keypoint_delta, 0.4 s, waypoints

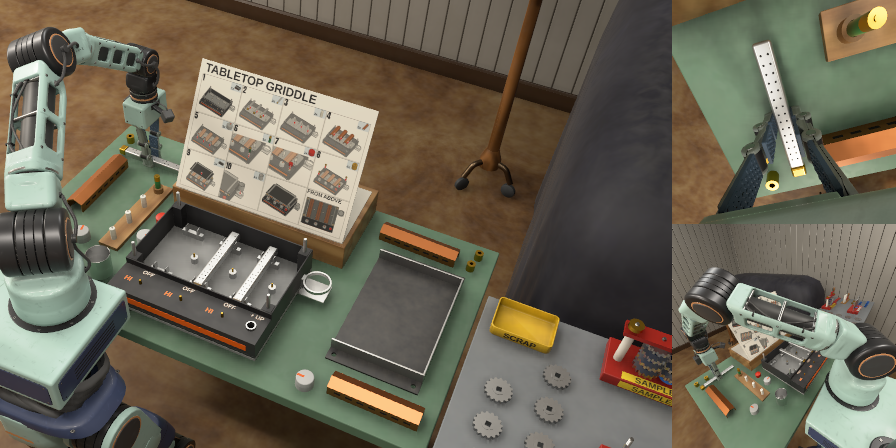R -377 1219 1453, 0 100 0, -40 0 -91, 21. Base. Camera 1241, 5 70 71, 100 -8 0

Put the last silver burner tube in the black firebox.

R497411483493500498505500506
